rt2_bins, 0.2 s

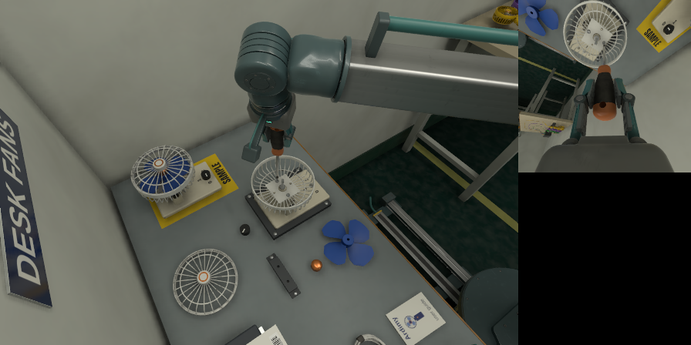R 682 661 1057, 17 -22 -96, 79 62 0, 32. Base. Camera 340 892 1518, 51 -27 -82, -52 -85 -4

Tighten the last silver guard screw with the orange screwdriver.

0 127 127 128 128 127 204 255 128 128 128
